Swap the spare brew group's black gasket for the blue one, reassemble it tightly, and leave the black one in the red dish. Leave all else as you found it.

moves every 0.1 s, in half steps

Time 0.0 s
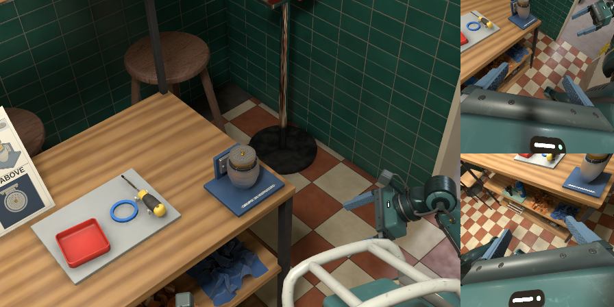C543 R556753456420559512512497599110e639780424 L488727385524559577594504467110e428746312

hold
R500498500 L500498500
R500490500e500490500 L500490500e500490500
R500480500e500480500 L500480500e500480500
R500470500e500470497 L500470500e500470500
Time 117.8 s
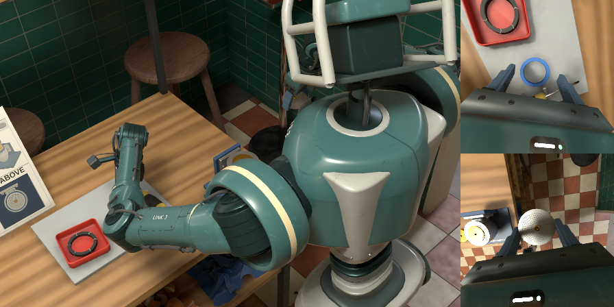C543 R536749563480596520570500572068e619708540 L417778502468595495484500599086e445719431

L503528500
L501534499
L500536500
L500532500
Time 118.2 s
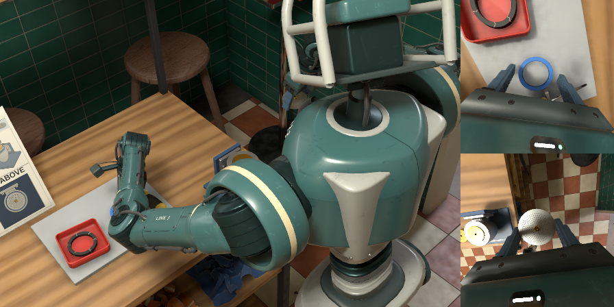C543 R536749563480596520570500572068e619708540 L418786502468595495484500599086e447721432

L501524501
L500514500
L500506500
hold
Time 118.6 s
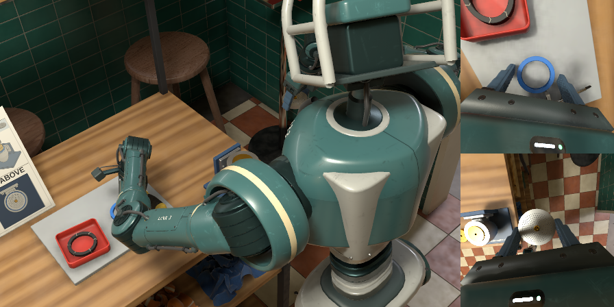C543 R536749563480596520570500572068e619708540 L418788502468595495484500599086e448722432

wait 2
L500500500500500500460
L500500500500500500460
L500500500500500500460
L500500500500500500460
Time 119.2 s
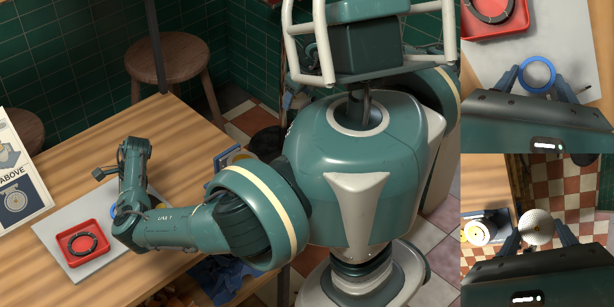C543 R536749563480596520570500572068e619708540 L418788502468595495484500599072e448722432

L500500500500500500490
L500500500500500500490
L500500500500500500490
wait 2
L500498500
L500492500
L500482500
L504466501
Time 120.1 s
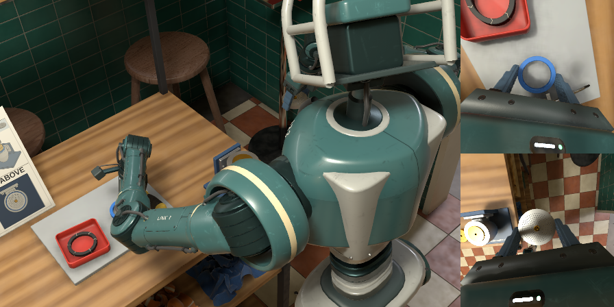C543 R536749563480596520570500572068e619708540 L418786502468595495484500599072e448721432

L509446503
L513430504
L516418504
L519418507500502500500
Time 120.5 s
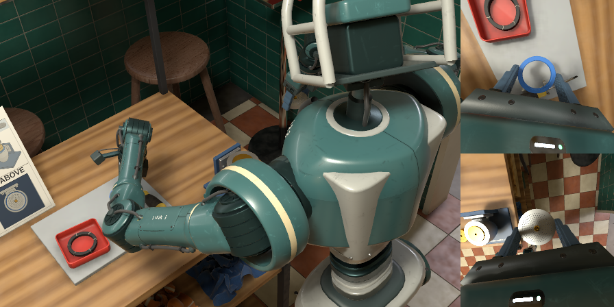C543 R536749563480596520570500572068e619708540 L420772503468595495484500599072e444718430

L524428507499506499500
L533444509499514499500
L540464513500522500500
L547482515500528500500
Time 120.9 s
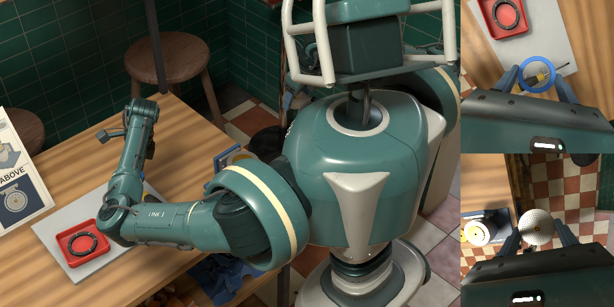C543 R536749563480596520570500572068e619708540 L427759505468595498494500600072e443715431

L551494516500534500500
L554500516500536500500
L556502517501536499500
L556500517500536497500
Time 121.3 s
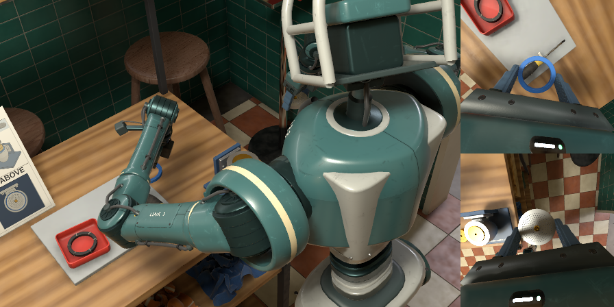C543 R536749563480596520570500572068e619708540 L439759509468595507520499598072e443716431

L556500517499536499500
L556500517500536500500
L557500519500536500500
L557500516501536499500
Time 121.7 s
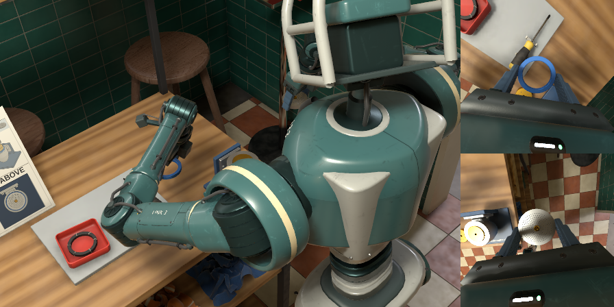C543 R536749563480596520570500572068e619708540 L451759513472595515546500589072e445716433

L556500517501536499500
L556502517500536500500
L556500517500536500500
L557498516500538500500
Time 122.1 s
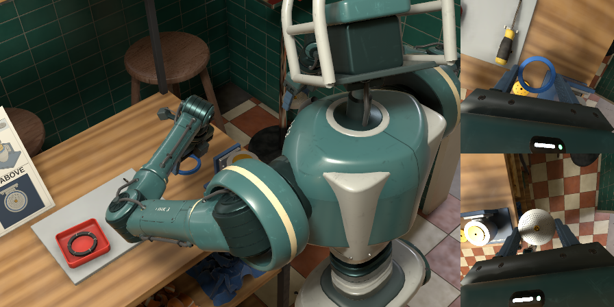C543 R536749563480596520570500572068e619708540 L463759516477595522569500573072e446716435

L557498516500536500500
L557500516501536499500
L557500516501536499500
L557500516500536500500
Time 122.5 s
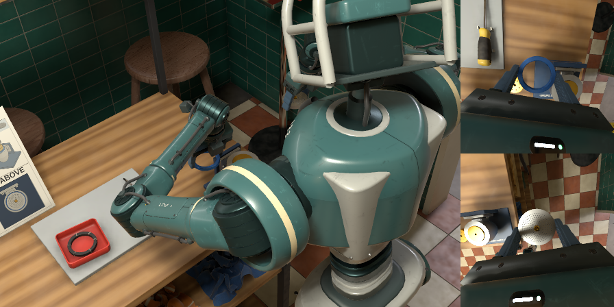C543 R536749563480596520570500572068e619708540 L476759520484595528586500551072e448716439

L557500516500536500500
L555500514500536500500
L558500514501536499500
L555502514499534499500
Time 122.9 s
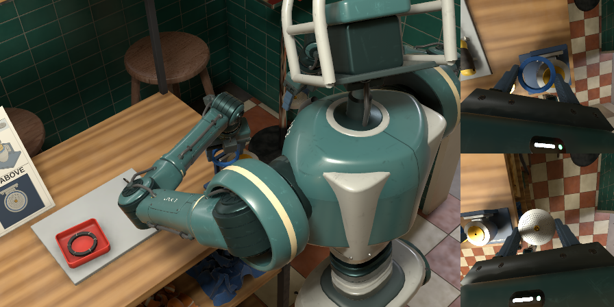C543 R536749563480596520570500572068e619708540 L489759523492595531597500525072e452716443

L551506513499532499500
L540508510500526500500
L527514506501518499500
L517516502501510499500
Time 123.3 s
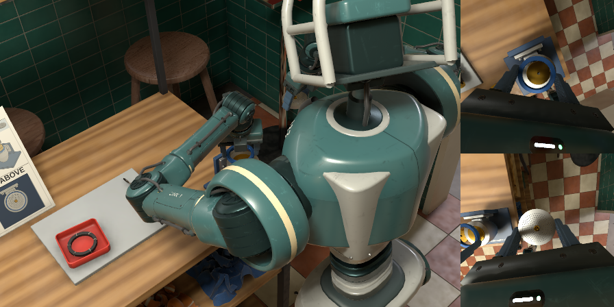C543 R536749563480596520570500572068e619708540 L497761525498595532600500506072e455716447

L507514501500504500500
L501508501
hold
hold
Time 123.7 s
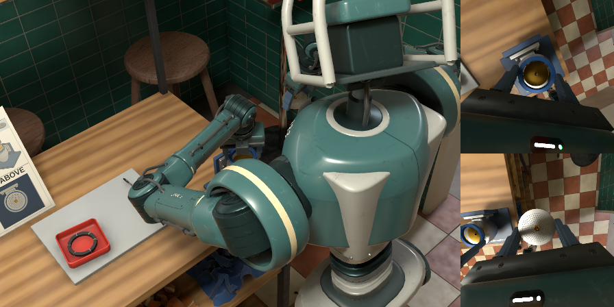C543 R536749563480596520570500572068e619708540 L498763526499595532600500504072e455716447

hold
L500502500
L500504500
L499510499
L500514497
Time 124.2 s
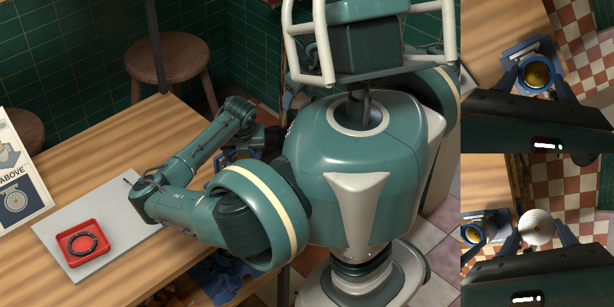C543 R536749563480596520570500572068e619708540 L498764525499595532600500504072e456717447

L500514500
L500512500
L500510500
hold
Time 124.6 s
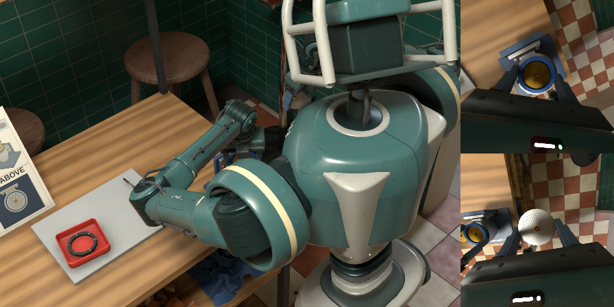C543 R536749563480596520570500572068e619708540 L498766526499595532600500504072e456718446

hold
hold
L500504500500500500510
L500504500500500500508
L500504500
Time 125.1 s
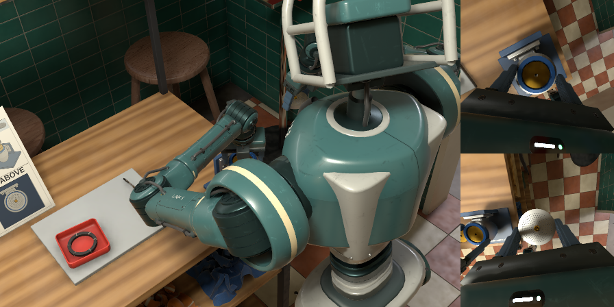C543 R536749563480596520570500572068e619708540 L499767525498595532600500504080e456718446

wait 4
L497502500
L497496500
L496484499
L491474489499498499500
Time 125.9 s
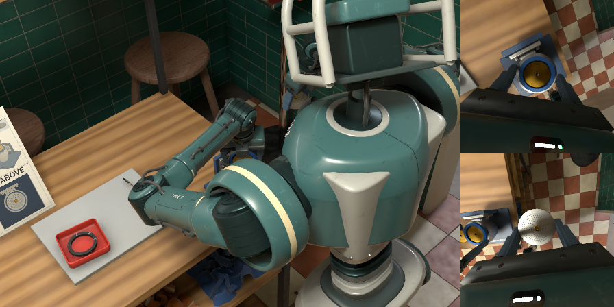C543 R536749563480596520570500572068e619708540 L498764525499595532600500504080e456717446

L480470475500494500500
L464474460500488500500
L449482443500482500500
L439492431500478500500
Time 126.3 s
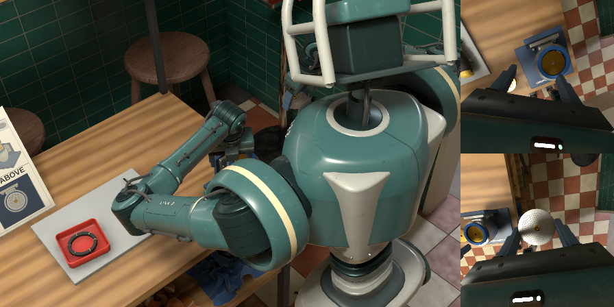C543 R536749563480596520570500572068e619708540 L489760515495595532599500515080e448716439

L435498424500476500500
L436510425499478499500
L445524436499482499500
L458544451499488501500
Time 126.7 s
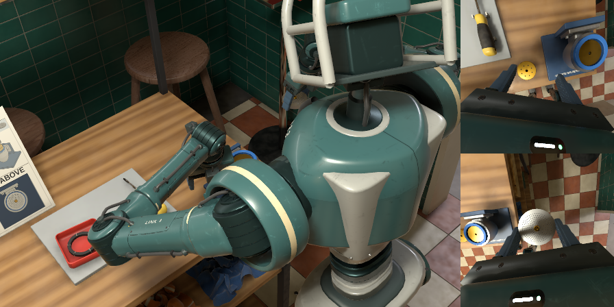C543 R536749563480596520570500572068e619708540 L476763500491595531595499530080e440717422

L472562468499492501500
L484570479
L491564489
L496548493
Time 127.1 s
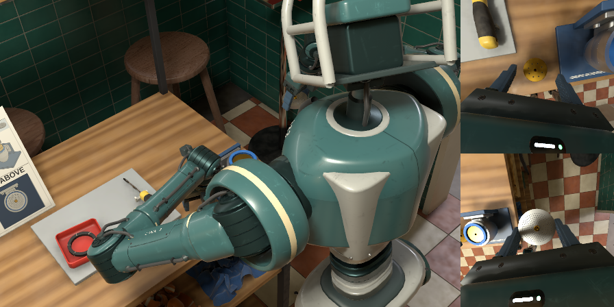C543 R536749563480596520570500572068e619708540 L473777496490595530595500532080e440721415

L499528499
L500512500
hold
L500500500
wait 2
L500504500
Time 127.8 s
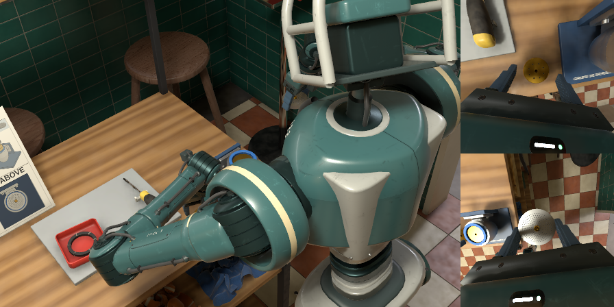C543 R536749563480596520570500572068e619708540 L473779496490595530595500532080e441722414

L500510500
L500518500
L500526500
L501530501
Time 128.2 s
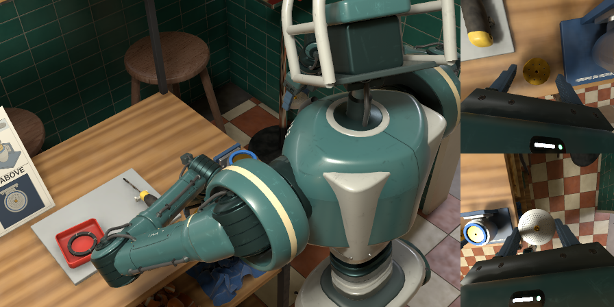C543 R536749563480596520570500572068e619708540 L473783496490595530595500532080e442723414

L503532500
L501528499
L500520500
L500512500
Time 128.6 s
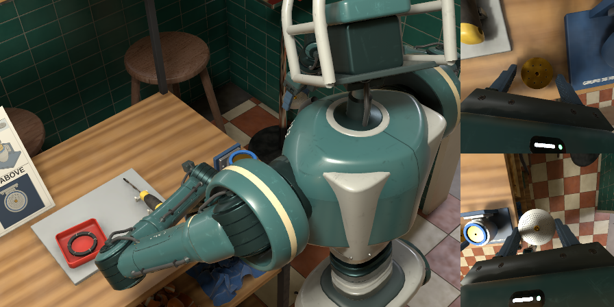C543 R536749563480596520570500572068e619708540 L473789496490595530595500532080e443725414

L500506500
hold
hold
L500500500500500500460
L500500500500500500460
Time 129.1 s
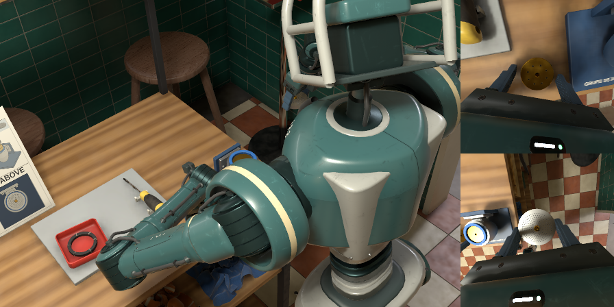C543 R536749563480596520570500572068e619708540 L473790496490595530595500532079e443725414

L500500500500500500460
L500500500500500500460
L501500499500500500460
L501500499500500500490
L500500500500500500490
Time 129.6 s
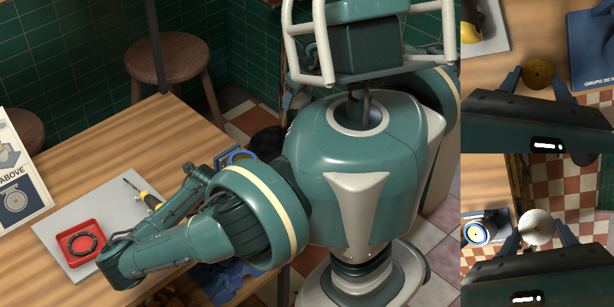C543 R536749563480596520570500572068e619708540 L473790496490595530595500532061e443725414

L500500500500500500490
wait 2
L500498500
L501488501
L501474501
L504452507
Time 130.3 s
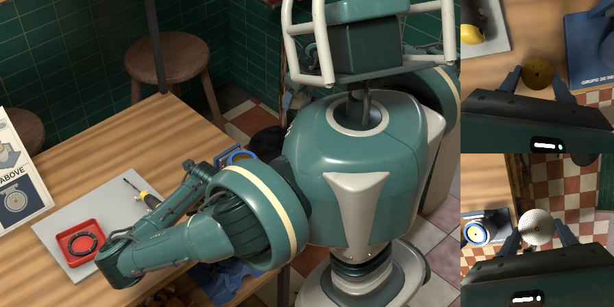C543 R536749563480596520570500572068e619708540 L473787496490595530595500532061e443725414

L506434508e493486510
L510418513
L513412515
L515410519
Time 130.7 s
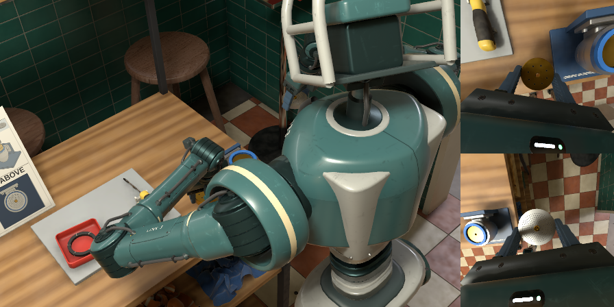C543 R536749563480596520570500572068e619708540 L475769499490595530595500532061e441721418

L519418524500502500500
L530434535500508500500
L543452547500514500500
L555472561501520499500
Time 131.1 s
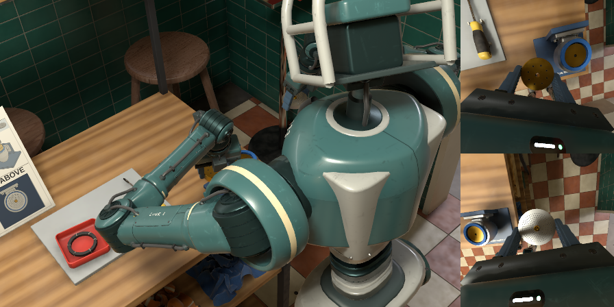C543 R536749563480596520570499572068e619708540 L483757507492595530597500525061e442716429

L562486571503524500500
L562498571501524501500
L558504564501522501500
L542510546501518499500
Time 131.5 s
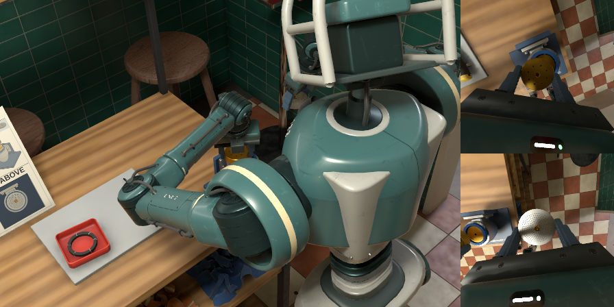C543 R536749563480596520570500572068e619708540 L496757522497595531600500508061e451714444

L528514529501512499500
L513512512
L504508504
hold
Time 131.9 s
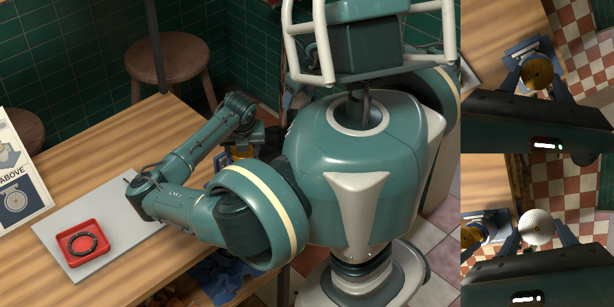C543 R536749563480596520570500572068e619708540 L498760525499595532600500504061e454715447

hold
hold
L500500500
L500502500
L501506499
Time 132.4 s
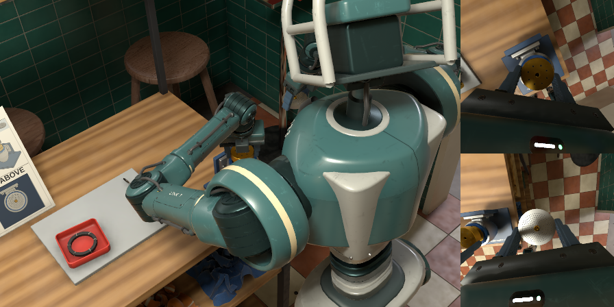C543 R536749563480596520570500572068e619708540 L498761525499595532600500505061e454715447

L501510499
L500510500
L500508500
L501506499
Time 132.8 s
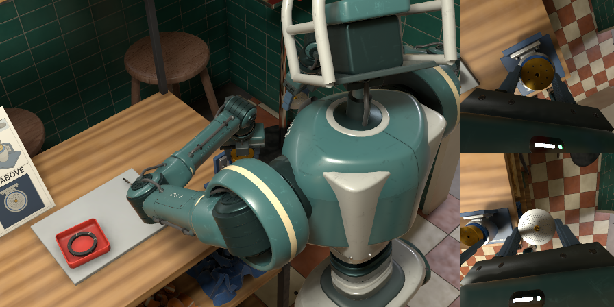C543 R536749563480596520570500572068e619708540 L498763525499595532600500505061e455716446

hold
L500500500
hold
hold
L500502500500500500515
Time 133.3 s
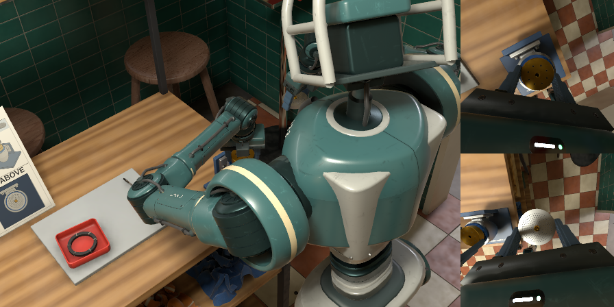C543 R536749563480596520570500572068e619708540 L498764525498595532600500504062e455716446

hold
hold
hold
hold
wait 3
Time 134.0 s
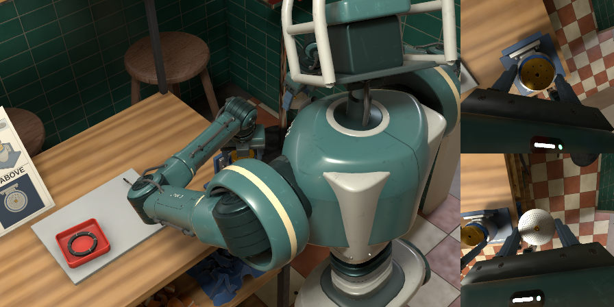C543 R536749563480596520570500572068e619708540 L499764525499595532600500504076e455716446

L500492500
L500482500
L496474499503500500500
L490468496506498503500
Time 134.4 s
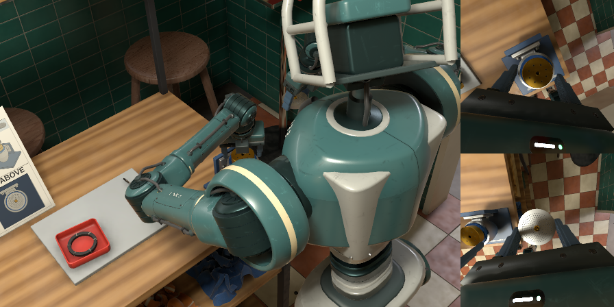C543 R536749563480596520570500572068e619708540 L498760524498594533600500505076e454715446

L481466491510494504500
L471472486517490505500
R499500499 L460482481523486508500
R497500497 L454490478526486511500
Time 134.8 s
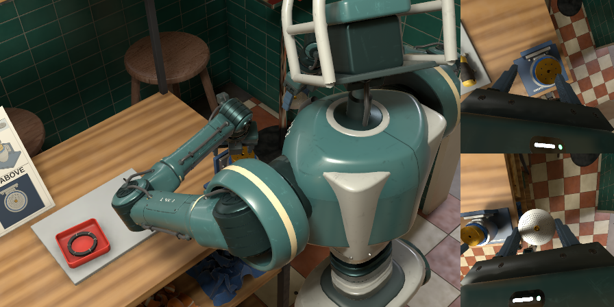C543 R535749563480596520570500572068e619708540 L491754521490589545599504513076e449714440

R488500489500498500500 L453494477527484512500e475518445
R475500474500494500500 L451494476527484512500
R459500456500490500500 L451496476526484511500
R444500440500488500500 L451500476529484511500
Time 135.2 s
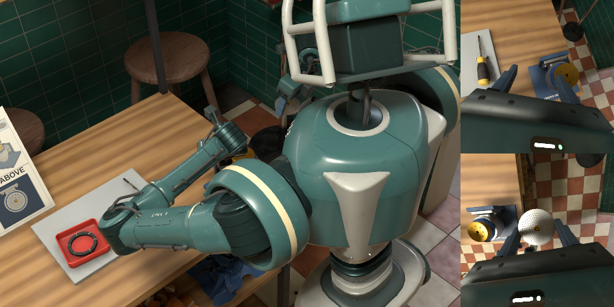C543 R529749556479596519566500575068e615711541 L480753516477576560596508526076e443718428

R433500431500486500500 L450502474529484511500
R428500425500484500500 L451502473527484512500
R425500422500484500500 L451504473527484512500
R426502421500486500500 L450508474529484511500
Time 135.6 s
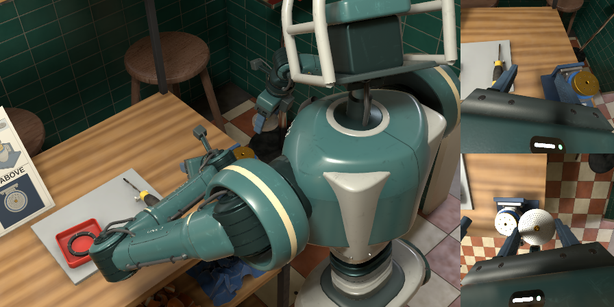C543 R513749539477596516557500582068e598718541 L470754510463559571591509540076e441721415

R432504427500486500500 L450510474529484511500
R439508436500486500500 L451510473527484512500
R451514450499490501500 L453512471527484512500
R468520467499494501500 L453514471529484511500
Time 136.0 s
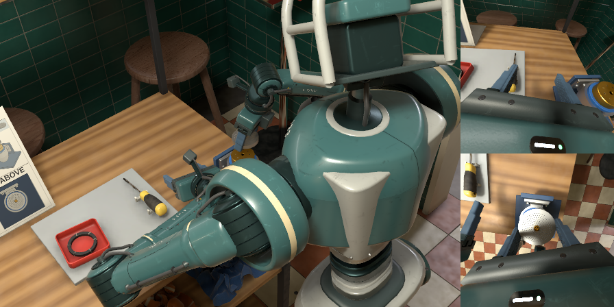C543 R500752527476596514550500587068e582722539 L459757504450540577585507552076e441725403

R484522482 L453516471529484511500
R496524493 L453520471527484512500
R501526499 L454524473526484511500
R501526501 L460532475523486508500
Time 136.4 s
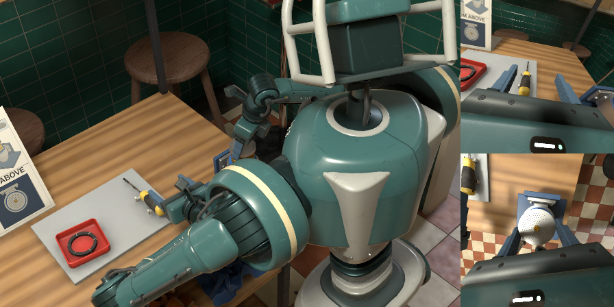C543 R499757525476596514549500587068e582724537 L449761498439521576578502562076e444728395

R500526500 L471538481517490508500
R500526500 L484542488511494505500
R499524501 L494536494
R500520500 L499526499
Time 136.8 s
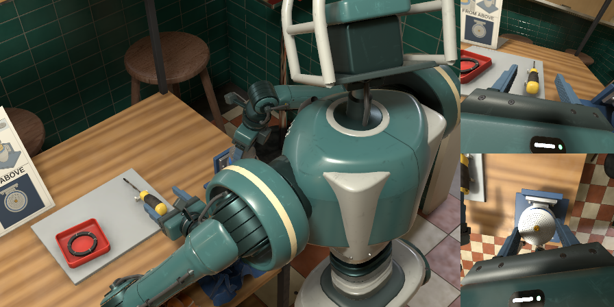C543 R499763525476596514549500587068e583726536 L446770496435513575576499565076e447732394

R500514500 L499516499
R500508500
L500502500
hold
hold
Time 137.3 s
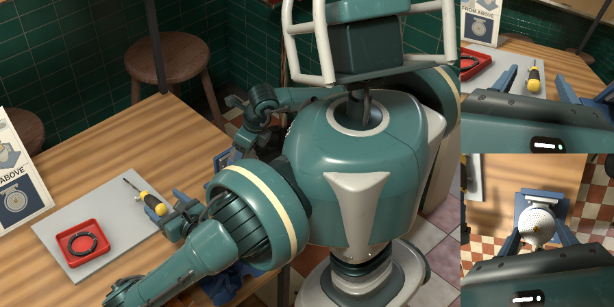C543 R499764525476596514549500587068e583727536 L446771496435513575576499565076e448733394

R500502500500500500518 L497504503500498500476
L496512507
R500500500 L490522513
R500496500 L486532517
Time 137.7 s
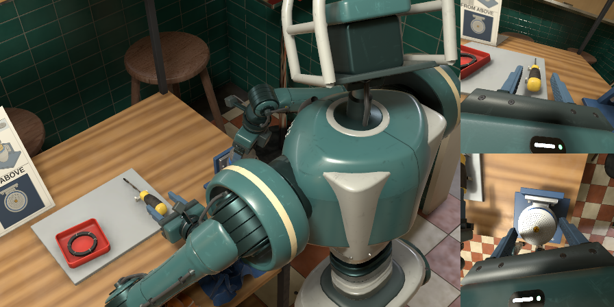C543 R499764525476596514549500587086e583727536 L444775498435513575575499566053e449734396

R500486500 L485536519499500499500
R500476500 L485536519e505504524
R500466500 L486530517
R500460500 L490522513
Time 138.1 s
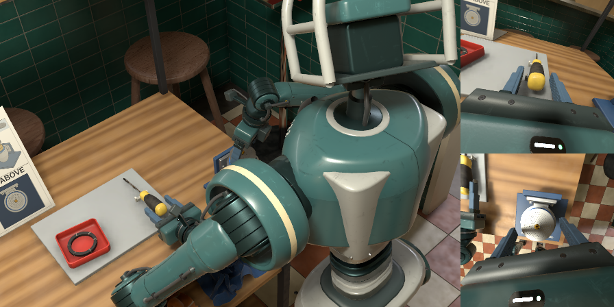C543 R499758525475596514549500587086e582725537 L441782502435514574575499566052e451735401

R500466500 L493514507
R500478500 L496506504
R500490500 L499502501
R500496500
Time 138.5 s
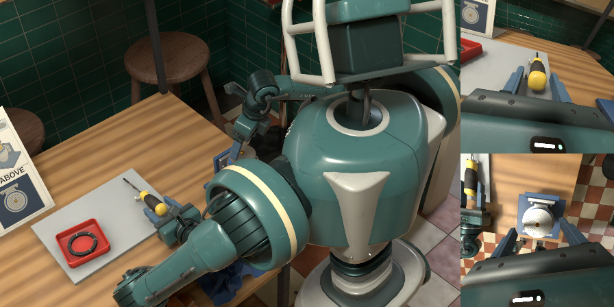C543 R499754525475596514549500587086e581724538 L440783502435514574575499566052e451736402

hold
hold
L500500500500500500460
L500500500500500500460
L500500500500500500460
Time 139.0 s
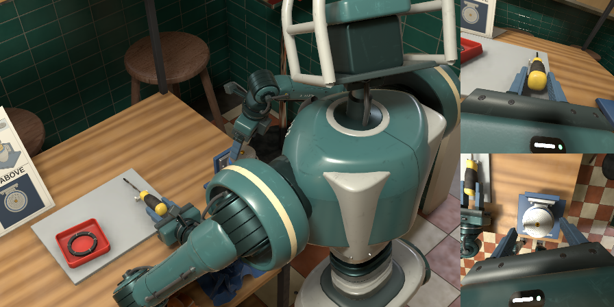C543 R499754525475596514549500587086e581724538 L440783502435514574575499566035e451736402

L500500500500500500461
hold
hold
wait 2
R507498507 L500492500
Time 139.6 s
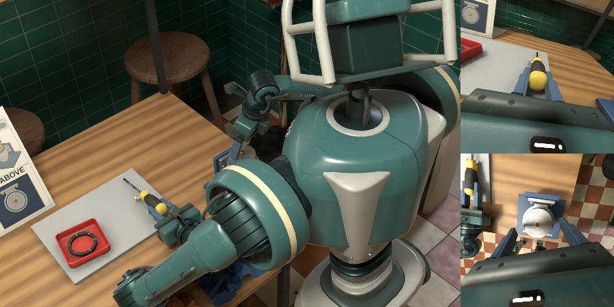C543 R499754525475596514549500587086e581724538 L440783502435514574575499566029e451736402

R516498518500502500500 L500482500
R530496532500506500500 L501462499497502500500
R543494544500510500500 L504446498496504499500
R555492558500512500500 L510432496493506496500
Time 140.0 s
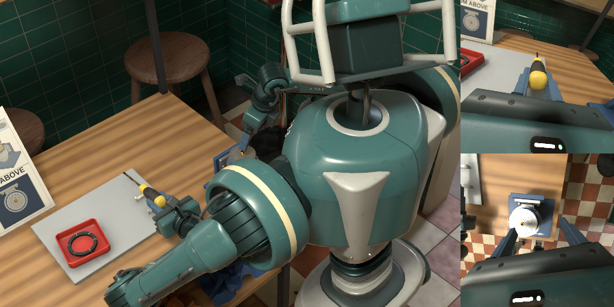C543 R507753533476596515554500584086e588722540 L441774502437517575576500564029e448733399

R564490566500512500500 L515422493486510495500
R567490569500514500500 L520416491479514491500e454444476
R567490569500514500500 L522414491476516488500e453436483
R567492569500514500500 L523422497473518488500
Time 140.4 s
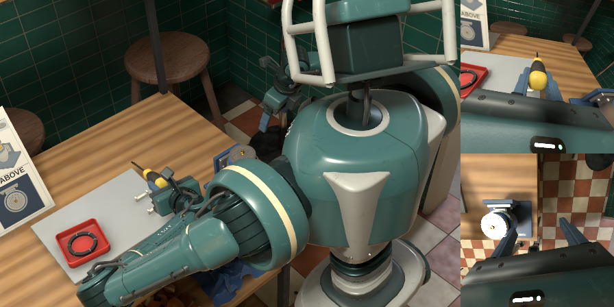C543 R522751549478596518562500578086e605716541 L445756500447535577583504556029e439722394

R567492569500514500500 L520428508473518491500
R559492562500512500500 L517432519474516489500
R549492553500510500500 L516434527473516488500
R535496536500508497500 L520434528471516489500
